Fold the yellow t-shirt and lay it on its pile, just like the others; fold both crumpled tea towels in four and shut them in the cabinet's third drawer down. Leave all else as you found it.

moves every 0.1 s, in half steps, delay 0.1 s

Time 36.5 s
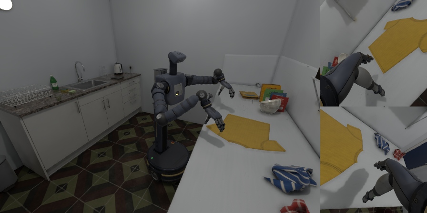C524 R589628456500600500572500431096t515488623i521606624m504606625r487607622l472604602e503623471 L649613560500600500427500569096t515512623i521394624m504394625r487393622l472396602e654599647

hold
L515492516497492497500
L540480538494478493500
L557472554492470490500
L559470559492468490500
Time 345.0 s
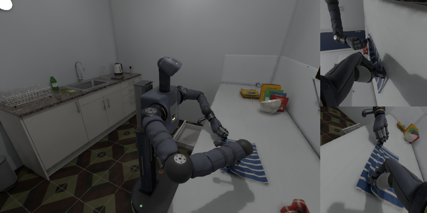C524 R591650396495600503540500592000t512540624i520545624m505551626r488547622l472549609e514598340 L610651456571561465540507592000t515458624i523447627m503454625r488453622l472451609e593617574

hold
hold
hold
Rt506527487i499488494 Lt506462478m502509495
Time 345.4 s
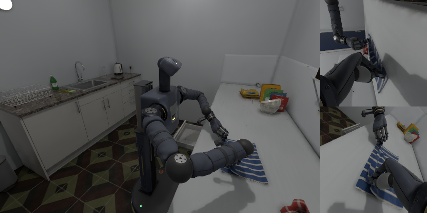C524 R591650396495600503540500592000t512540624i520545624m505551626r488547622l472549609e515597340 L610651456571561465540507592000t515458624i523447627m503454625r488453622l472451609e593617574

Rt505517492i500499499m500498497r499506501l499506501 Lt504474487i497516493m501501498r499494501l498494501
Rt503496499i501515503m499511500r499513501l499516501 Lt501500498i498497499m500486501r499484501l498486501
Rt502482501i501523502m499517500r499523500l500523500 Lt500519500i499483499m499474502r499476500l499479500
Rt502477502i501521501m500515500r500517500l501517500 Lt500524501i499482499m501477501r500482499l501484500
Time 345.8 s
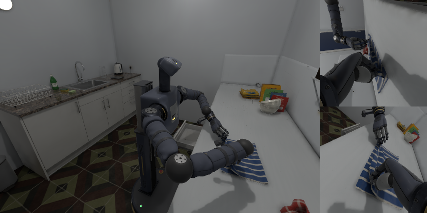C524 R591650396495600503540500592000t514541622i521553626m504557625r487556622l471559610e515597340 L610651456571561465540507592000t515457623i521444627m503446625r487443623l471442610e593617574

Rt501483501i500515499m500512500r501509499 Lt500522501i500483498m501485499r501489499
Rt500493500r501506499l501505499 Lt500509501i500493500m501496499r501495499l502494499
Rt500499500 Lt500501500i500499500m500499500
Lr500499500
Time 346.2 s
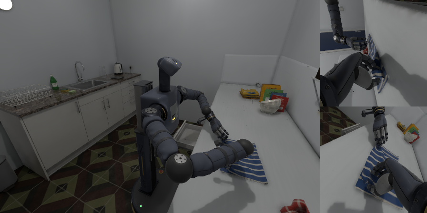C524 R591650396495600503540500592036t515521624i521572625m504572625r488572621l472574609e515597340 L610651456571561465540507592038t515480624i521426625m504427625r488427621l473427609e593617574

hold
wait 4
R498486499 L499488508502500505500
R498474499499500497500 L497478516504500511500
R499468502 L495474520505500513500
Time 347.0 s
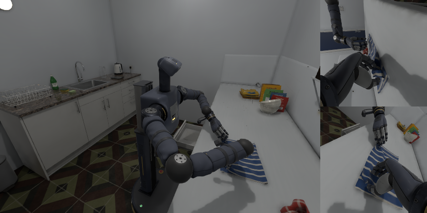C524 R591649396495600503540500592036t515521625i521572625m504572625r488573621l472575609e515597340 L609650457570563465539507592037t516479624i521427625m504427625r487427622l473426609e593616574

R502468501499500497500 L496472518507500514500
R510466498 L508468506511500520500
R516466494 L520462494513500525500
R521466492499500497500 L524458487514500528500
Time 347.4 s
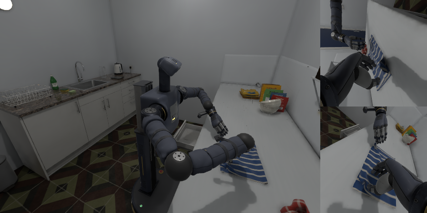C524 R592641396497600502540500592036t515521625i521572625m504572625r488573621l472575609e515594340 L610643460560574470538506592037t516479624i521427625m504427625r487427622l473426609e596607574

R521466492 L524458487516500529500e537478462
R520466494 L524458487516500529500e537476462
R520464494 L523458488514500528500
R520466494499500497500 L523458488514500528500
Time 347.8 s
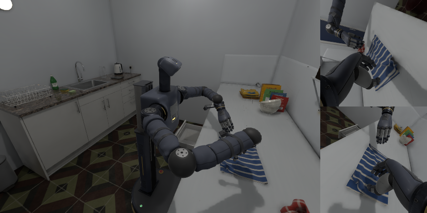C524 R597633394498600501540499592036t515521625i521572625m504572625r488573621l472575609e519591342 L615635457543588479537504593037t516479624i521427625m504427625r487427622l473426609e603603566

R521466492 L524458487514500528500
R521466492e514478508 L524458487513500530500
R520468494498500499500 L523462488512500527500e527486455
R512480497498500499500 L514476493508500517500
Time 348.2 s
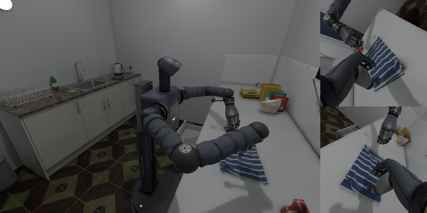C524 R602626392499600501540499592036t515521625i521572625m504572625r488573621l472575609e522587343 L619626455523597488537503593037t515479624i521427625m504427625r487427622l473426609e610600556

R504492500
hold
hold
R528504515 L483506475503500503500
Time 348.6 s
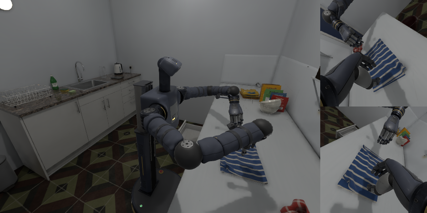C524 R603624392500600500540500592036t515521625i521572625m504572625r488573621l472575609e522586343 L620624455518598490537502593037t515479624i521427625m504427625r487427622l473426609e610599555

R558508528 L467512448504500506500
R570514534503498499500 L463518437503500508500
R568518533 L464520440502500510500
R563524535 L462524443502502510500
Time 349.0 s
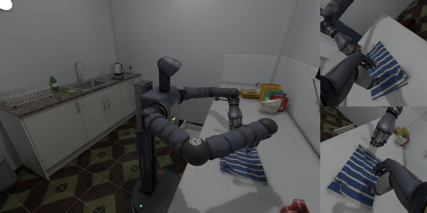C524 R615627398500600502539499592036t515521625i521572625m504572625r488573621l472575609e535588351 L613627444514599493537502593037t515479624i521427625m504427625r487427622l473426609e615601544

R561528534 L462530443503502508500
R558536533 L465538447503500508500
R552546530501500498500 L469544451503500508500e507516455
R544556529 L475552458502502510500
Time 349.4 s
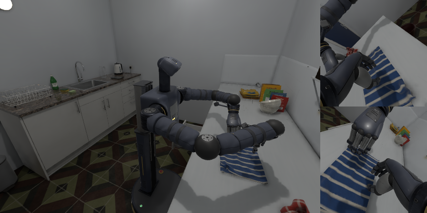C524 R626632404500600502539499592036t515521625i521572625m504572625r488573621l472575609e544590359 L606633434508600495537502593037t515479624i521427625m504427625r487427622l473426609e617604534

R535562525501498498500 L476558465502502510500
R524568520e523530528 L483564475501500507500
R515566516501500498500 L490564482501500507500
R507542510 L495542491
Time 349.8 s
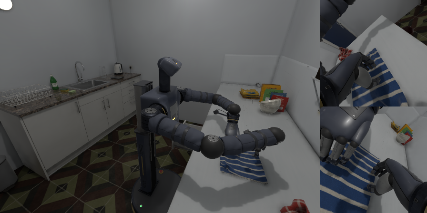C524 R634648410500600502538498592036t515521625i521572625m504572625r488573621l472575609e552599367 L601648426501600497538502593037t515479624i521427625m504427625r487427622l473426609e617612526

hold
hold
hold
R500500500
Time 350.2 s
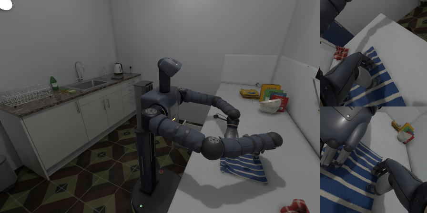C524 R635651411501600503538497592036t515521625i521572625m504572625r488573621l472575609e552600368 L600651425499600497538503592037t515479624i521427625m504427625r487427622l473426609e617613526

hold
L503500499
R500500500
hold
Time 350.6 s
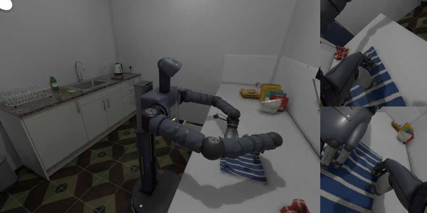C524 R635651411501600503538497592036t515521625i521572625m504572625r488573621l472575609e552600368 L601651425499600497538503592037t515479624i521427625m504427625r487427622l473426609e617613526

hold
R500506500 L500506500
R500514500 L500514500
R500518500 L500518500
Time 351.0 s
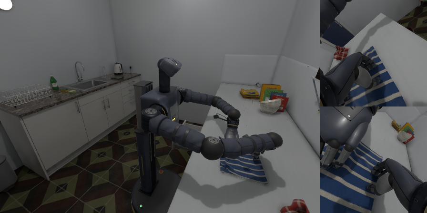C524 R635652411501600503538497592036t515521625i521572625m504572625r488573621l472575609e552601368 L601652425499600497538503592037t515479624i521427625m504427625r487427622l473426609e616614526

R500518500 L500516500
R500516500 L500516500
R500514500 L499516502
R500508500
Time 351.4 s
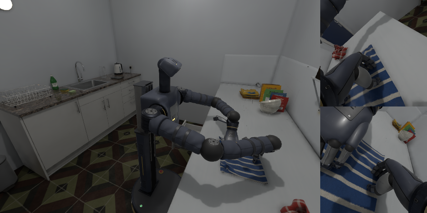C524 R635656411501600503538497592036t515521625i521572625m504572625r488573621l472575609e552603368 L601656425499600497538503592037t515479624i521427625m504427625r487427622l473426609e616615526

hold
R500506500 L500504500
hold
hold
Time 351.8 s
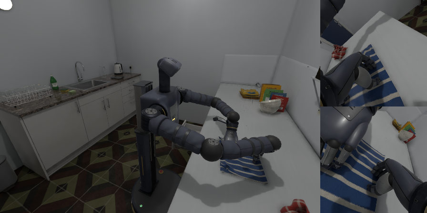C524 R635656411501600502538497592036t515521624i521572625m504572625r488573621l472575609e552603368 L601656425499600497538503592036t515479624i521427625m504427625r487427622l473426609e616616526

Rt500505500i500497500m500495500r500497500l500495500 Lt500497501i500505500m500505500r500504500l500504500
Rt500506500i500496500r500496500 Lt500496501r500505500l500505500
Ri500496500m500495500r500496500l500494500 Li500505500m500505500r500505500l500505500
Rt500506500i500496500m500495500r500496500l500495500 Lt500494500i500506500m500506500r500505500l500505500
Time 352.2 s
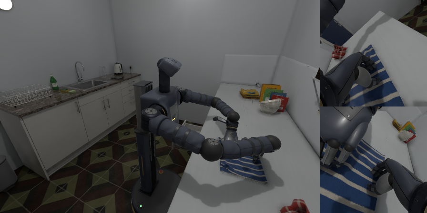C524 R635656411501600502538497592028t515525625i521569625m504568625r488570621l472570609e552603368 L600656425499600497538503592030t514477625i521432626m504432626r487432622l473430609e616616526

Ri500496500m500495500r500496500l500495500 Lt501493500i500505500m500505500r500505500l500505500
Rt500505500i500496500m500495500r500496500l500495500 Lt501493500i500506500m500506500r500505500l500505500
Rt501506500i500496500m500494500r500496500l500495500 Lt501493500i500506500m500506500r500505500l500504500
Ri500496500m500495500r500496500l500495500 Lt500493500i500506500m500506500r500505500l500504500
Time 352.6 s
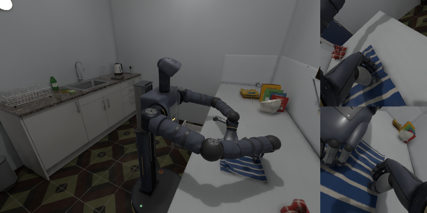C524 R635656411501600502538497592019t515529625i521564625m504562626r488565621l472563609e552603368 L601656425499600497538503592017t515470625i521439626m504439626r487438622l473436609e616616526

Rt500506500i500496501m500494500r500496500l500495500 Lt500493500i500506500m500506500r500505500l500504500
Rt500506499i500496500m500494499r500496500l500495500 Lt500493499i500506499m500506499r500505500l500504500
Rt500506500i500495500m500494500r500496500l500495500 Lt501492499i500506500m500506500r500505500l500504500
Rt500506500i500494500m500494500r500496500l500495500 Lt501492499i500506500m500505500r500505500l500504500
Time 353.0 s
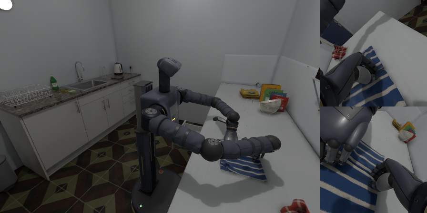C524 R635656411501600502538497592007t515535625i521559625m504555625r488560621l472557609e552603368 L600656425499600497538503592005t514464625i521445626m504445626r487444622l473441609e616616526

Ri500495500m500495500r500496500l501495500 Lt501496500i500506500m500505500r500505500l500504500
Rt500507499i500494499m500494499r500496500l501495500 Lt500498499i500508498m500507499r500505500l500505500
Rt501509499i500493499m500494499r500496500l500495500 L502506501t500496499i500505499m500505499r500506500l500505500
Rt501504499r500496500 Lt502482494i499509496m500504497l500506500
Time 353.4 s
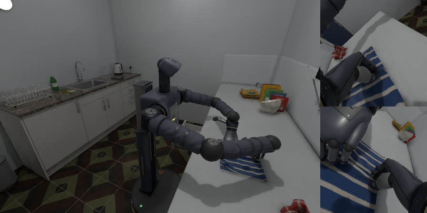C524 R635656411501600503538497592002t514536626i521554626m504551626r488556621l473552609e552603368 L600656425499600497538503592001t514465626i522448626m504449626r487449622l472446609e616616526

Ri500493499m500498499r500496500l500498500 Lt503470489i498514494m500506496
Rt501512497i499495498m501496498r500493500 Lt505462483i497518492m501508495
Rt502525492i498490496m501493497
Rt504536485i498485493m501490495 Lt505462482i497519491m501509495
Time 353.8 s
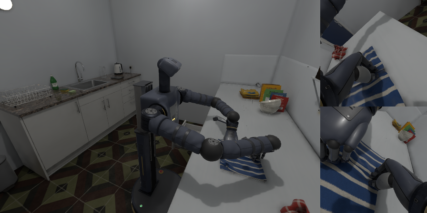C524 R635656411501600503538497592000t514535626i521551626m504550626r488548622l472549609e552603368 L601656425499600497538503592000t515464626i523450626m505449626r487451622l472451609e616616526

Rt505539482i498483492m501488494 Lm500510495
hold
Rt504539482
hold
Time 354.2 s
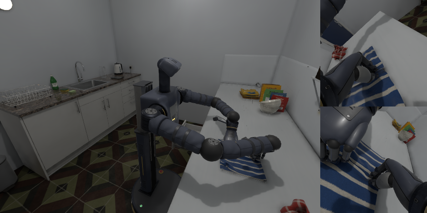C524 R635656411502600503538497592000t515537626i523551626m506551627r488547621l472549609e552603368 L600656425499600497538503592000t515463626i522449626m504449626r487451622l472451609e616616526

Rt504538482
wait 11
R499506497
R499494497 L500492500502500501500
R498480499499500502500 L501478498
R500468500 L501468498503500499500
R500464500497500501500 L500464500
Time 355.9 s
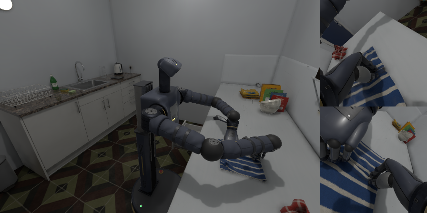C524 R635653411501600502538498592000t516537626i523552626m507551627r488547621l472549609e552601368 L601653425499600498538502592000t515463626i522448626m503449626r487452622l472451609e616614525

R499464502 L499462502
R499464502 L500464500503500499500
R500464500e503472499 L500466500
R498464499499500502500e500474500 L498464499
